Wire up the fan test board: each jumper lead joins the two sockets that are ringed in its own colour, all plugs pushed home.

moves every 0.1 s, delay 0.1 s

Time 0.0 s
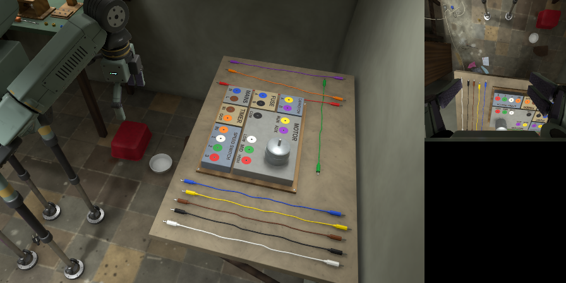C549 R447648410500600500514500599120e388630358

hold
R503499503504502497500
R509498508510505493500
R516496514519509488500
R522492520528514484500
R523486524536517483500e485539478
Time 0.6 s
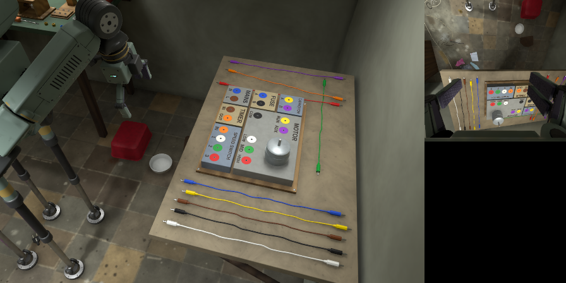C549 R453647415514597520523478595120e387635354

R520480527542517485500e484547478
R516474527546516489500
R512468526549513492500
R506463523550508495500
R502458519551504497500e503566494
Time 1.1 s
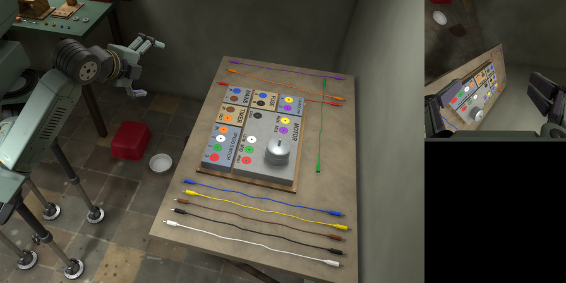C549 R462632430546544577533411531120e381667343

R498455512551499499500e508565501
R495453507551495499500
R492454501549492500500
R488455496549488501500
R482457492548483501500
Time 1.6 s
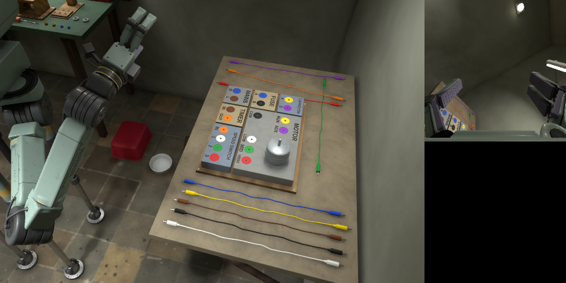C549 R459609433540472587534416457120e387694346

R477461489546478500500
R474468487542475499500
R471475485538472497500
R473482486533470497500
R479490490529468498500e543535582
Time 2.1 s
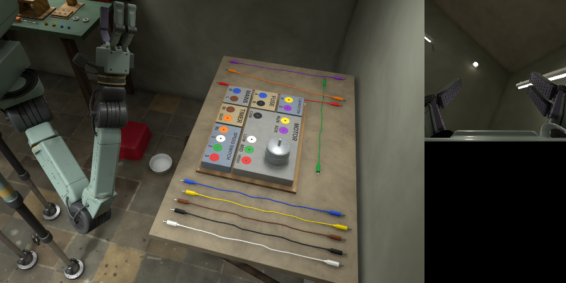C549 R445591426508415552561463430120e409725371

R485496492525468498500e534527582
R491500492524468498500e526522584
R495503492522469498500e519516583
R498504492521469498500e514510584
R501503492521469498500e509503583
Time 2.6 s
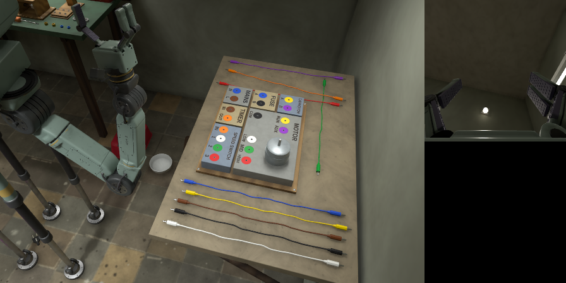C549 R440590421488401510592485465120e426738412

R504501492521467498500
R506498492522466497500
R509498490523465495500e500477586
R512499488525463494500e493469589
R515504486528461492500
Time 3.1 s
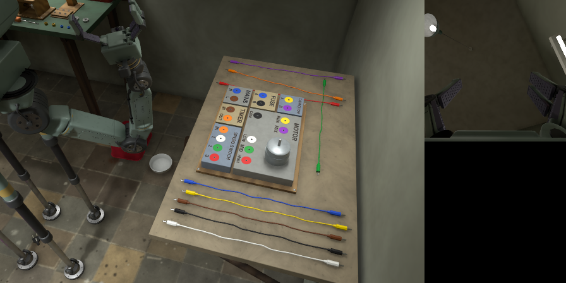C549 R443590416490407464596482520120e428734454

R518511486531460490500
R521520489534462488500
R522527491536464488500
R521532496538467487500e451443562
R520537500541468485500e452445549
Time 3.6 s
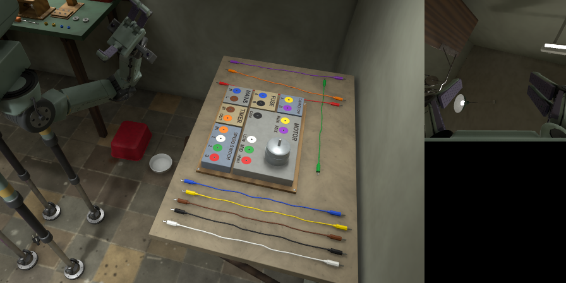C549 R453599410515442420559441554120e413710499

R519539505543472485500e455444538
R517539510543476486500
R515540516544480486500
R513542520545484487500
R510542524547488489500
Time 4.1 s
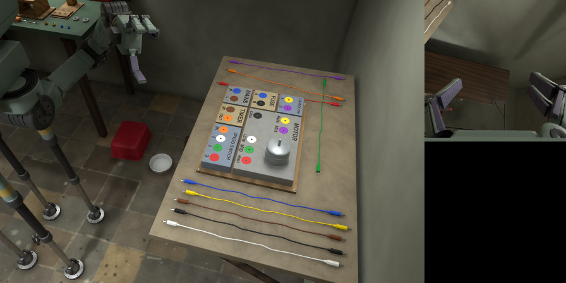C549 R462621415548503412518402506120e391683517

R507541526547493491500
R504539529547498493500
R501539533548502496500
R498535533545505500500
R497530532542508503500
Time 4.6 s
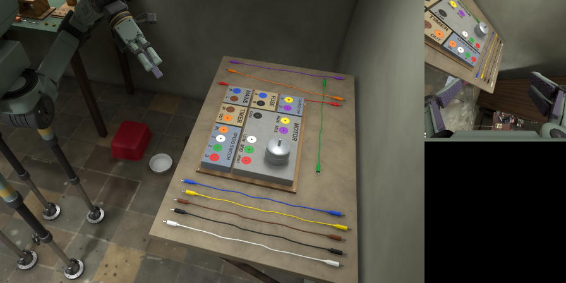C549 R465642431557561445504431428120e380660519

R497522527533508504500
R498514520523506505500
R499508511513503503500
hold
hold
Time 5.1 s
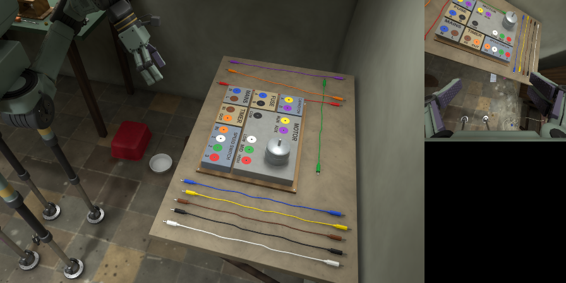C549 R464651442548583473498470405120e380646515

hold
R500500500
hold
B504500502
B514499505
B526497510
R502502499500500501500 B536496514
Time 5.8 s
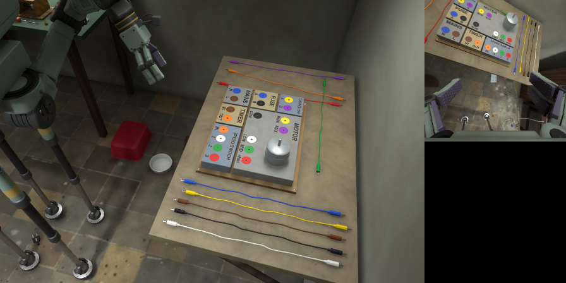C549 R466651443549583473499470405120e381646515

B545496518
B553496521
B560495523
B565494525
B565495526
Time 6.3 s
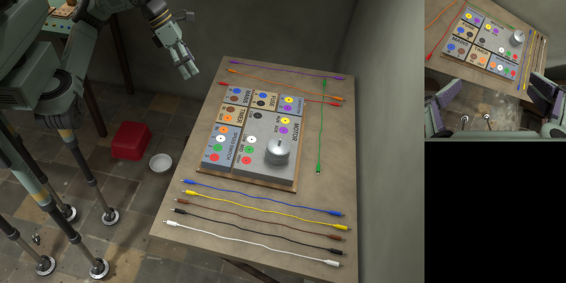C549 R490651448550583476506470405120e401645514

B566495526
B564495525
B559495523
B551496520
B542496517
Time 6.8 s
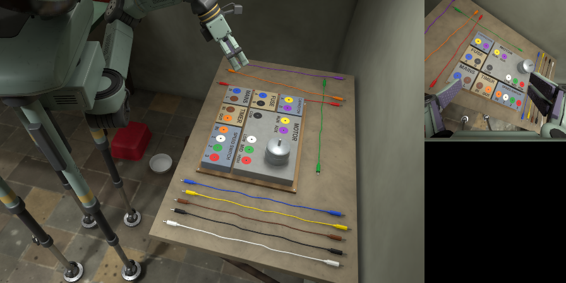C549 R524651458552584481515470406120e428645516

B533497513
B524498509
B512499505
hold
hold
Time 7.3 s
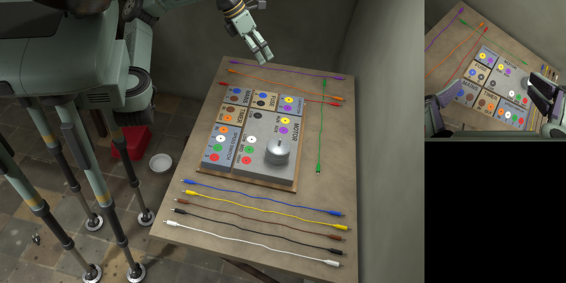C549 R538651465552584483519470407120e441645518

hold
hold
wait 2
R500499500
R500494500e500494500
R500486500e500486500
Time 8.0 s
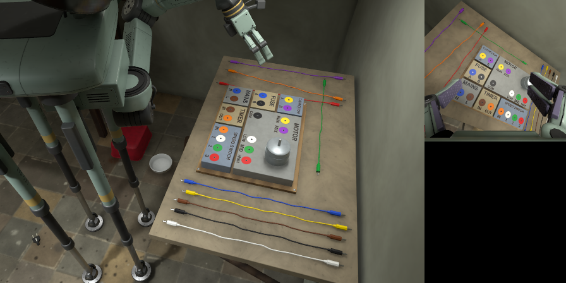C549 R538651465553583484519470407120e440645518

R500479500e500479500
R500477500e500477500
R500479500e500478500
R500486500e500484500
R500494500
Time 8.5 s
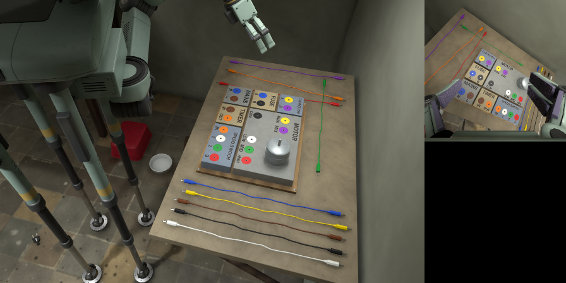C549 R538641465553583484519470407120e440635518

R500499500
hold
hold
hold
R496505507503502502460
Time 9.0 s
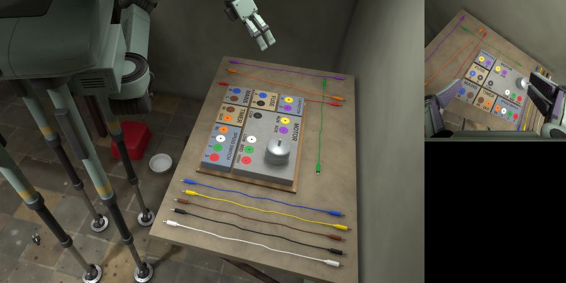C549 R538639465553583484519470407120e440633518

R491510516506503505460
R486517527509505508460
R482523535512508511460
R478527541512510513460
R476529544512510515460
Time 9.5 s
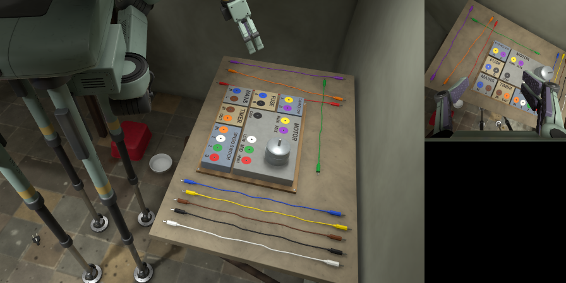C549 R531648477540591492512487402096e437635518

R477531545511510516460e485495497
R478534543509510517460e485492496
R480540537507511517460e492495497
R485547532505512518460e497494498
R490552523503513517465e508501501
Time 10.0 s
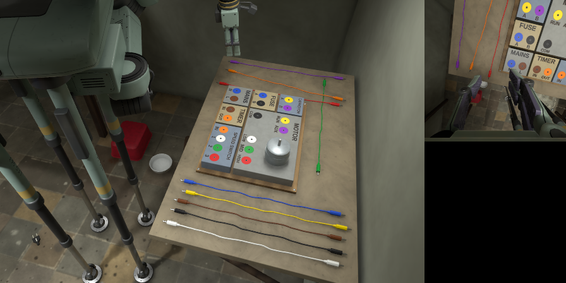C549 R519667500510599502492503400050e430636518

R494556515502514517500
R498553507501511514500e519507504
R500546503500508511500e518496500
R500534500500504506500
R501523500
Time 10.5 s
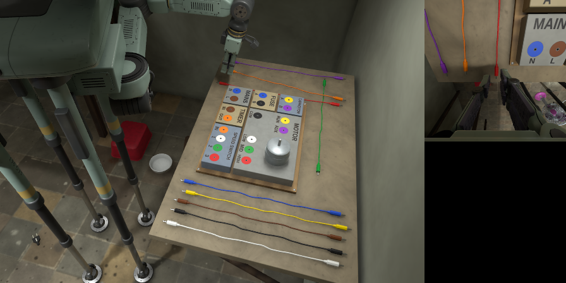C549 R517695506484599505472500404020e437637519

R501512500
R500504499
hold
hold
hold
R499502500
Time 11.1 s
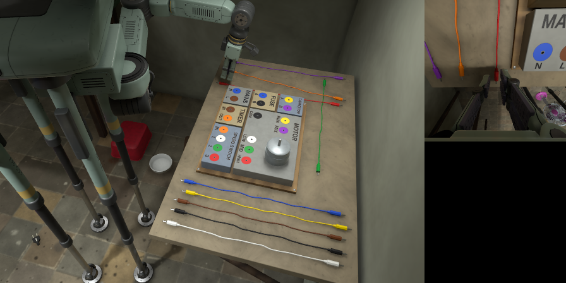C549 R517700506484599505472500404020e438639519

R499504500
R498506500
R498506499
R498505499
R499505500
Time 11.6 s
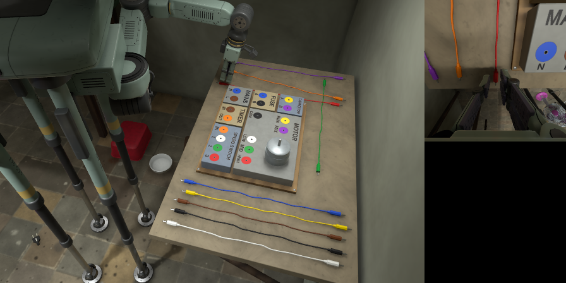C549 R516702505484599505472500404020e438640520

R499505500
R499505499
R499505499
R499506500
R500506500
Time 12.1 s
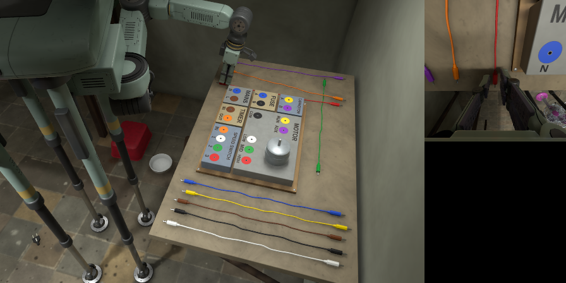C549 R516705505484599505472500404020e437641520

R500506500
R500506500
R500505500
R500504500
R500503500
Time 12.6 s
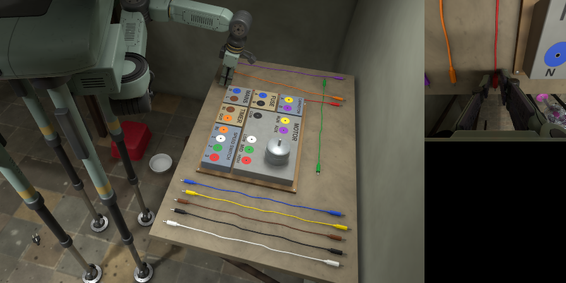C549 R516708505484599505472500404020e437643520

R500502500
R500502500
R500502500
R500502500
R500502500
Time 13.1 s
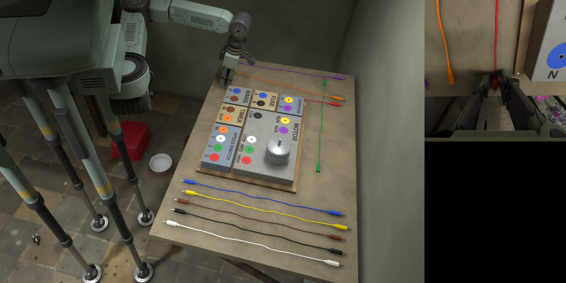C549 R516709505484599505472500404020e437643521

R500500500
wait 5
R500501500500500501500
R500502500500500501480
hold
hold
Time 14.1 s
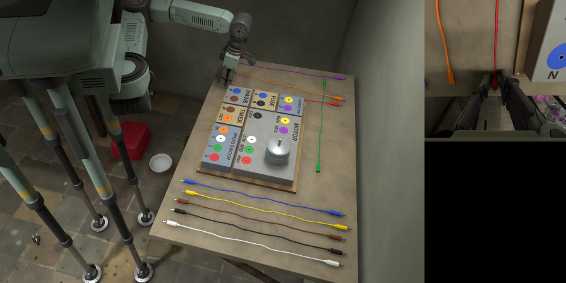C549 R516709505483598505472500404019e438643521

hold
hold
hold
R500500501
R500491501
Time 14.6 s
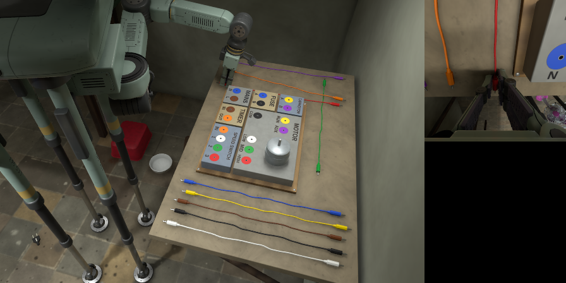C549 R516709505483598505472500404011e438643521

R501479499500501500500
R506465494495505501500
R513456489490509502500
R523455480487511502500
R530460472486512501500
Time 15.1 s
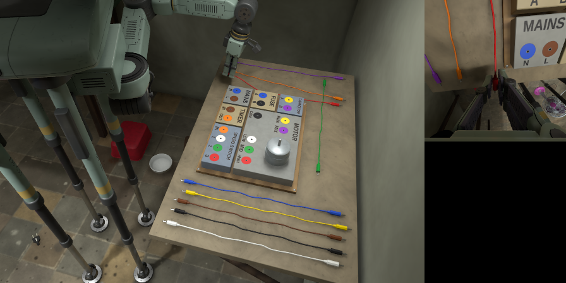C549 R520693502482598497463490408011e441639519

R536463467486512500500
R537465465485512500500
R537466464485512499500
R538466464485512498500e543488485
R538467464485512498500e542486481
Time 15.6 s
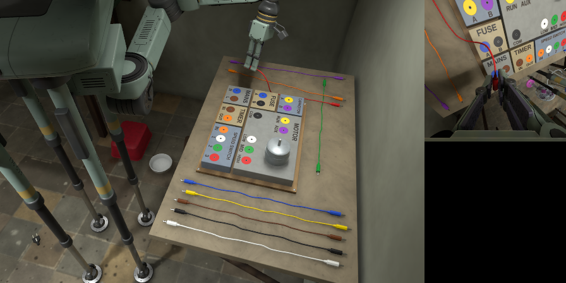C549 R541671482478594473442465426010e468635514

R537467464486511497500
R537467465485511497500
R537467466485511496500
R537467464485510496500
R537468464485510495500e540491466
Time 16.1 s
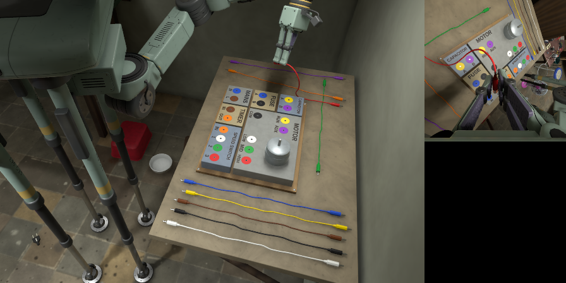C549 R559655465476586455428453449010e487633504

R536468464485510495500e535479459
R532470464486509494500e528472456
R520475458486508493500e516480469
R505483454486508493500e503494491
R484499461486508493500e484505522
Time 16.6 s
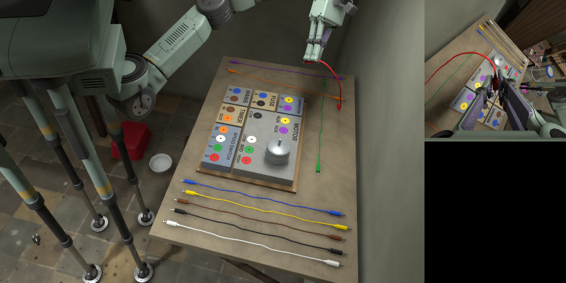C549 R574639443474574438416451477010e504624484

R467514471485507494500e470519544
R454522477484506494500e464532552
R450525480485507493500
R447527480485507492500
R447527481484507492500
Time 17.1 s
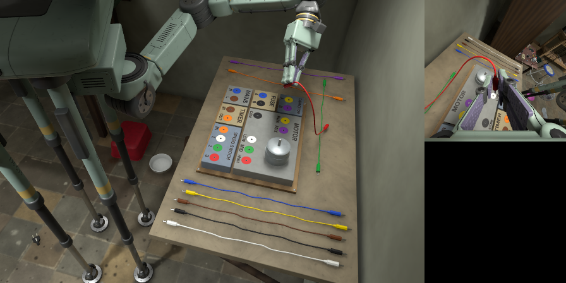C549 R553648428474559424408460501010e490635503

R445528480484506492500e461546531
R446528480484506491500e462547525
R446527480484506491500e465552519
R447528480485505491500
R450533481485504490500
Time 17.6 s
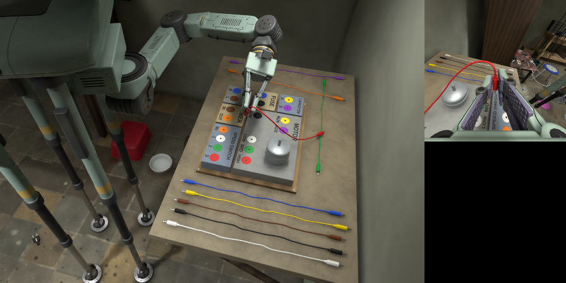C549 R525662417473539412404479520010e470659518

R454540482485504490500e461564503
R462543486487503491500e464556497
R473543490491502494500
R483537493496501497500
R490528496
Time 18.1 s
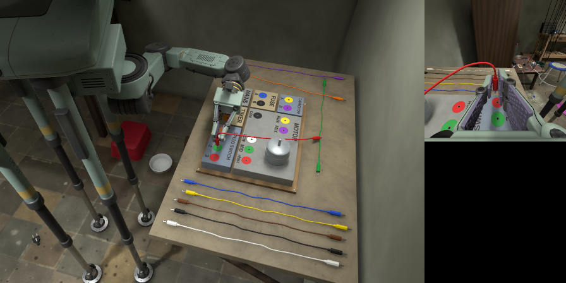C549 R505684410473522406404499527010e451690519

R495517498
R498507500
hold
hold
hold
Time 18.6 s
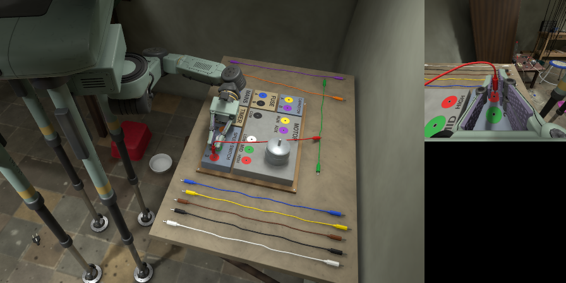C549 R503690409473523406404499527010e447695518

hold
R501503500
R502505500
R502506500
R501505500
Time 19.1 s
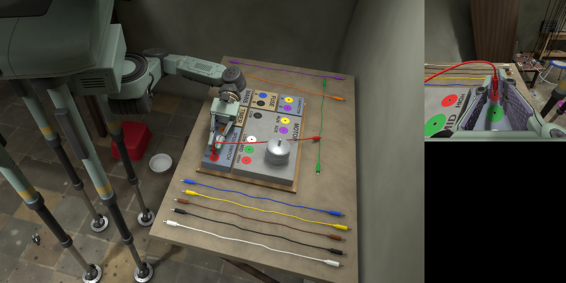C549 R504691409473523406404499527010e447695517

R500504501
R500503501
hold
R500501500500500500500
hold
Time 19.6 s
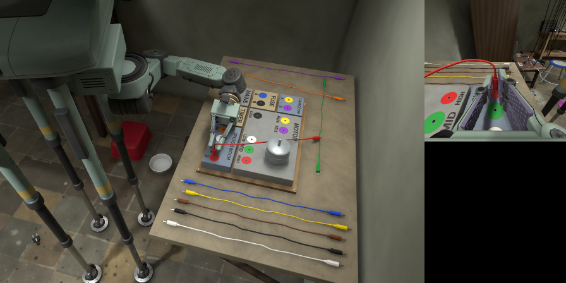C549 R504693409473522406404499527010e447696517

hold
R500504501
R500507501
R501509501
R501510501
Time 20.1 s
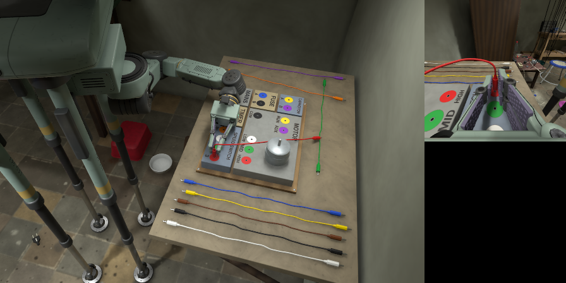C549 R504694409473522406404499527010e446697517

R501511500
R501512500
hold
hold
R501502499
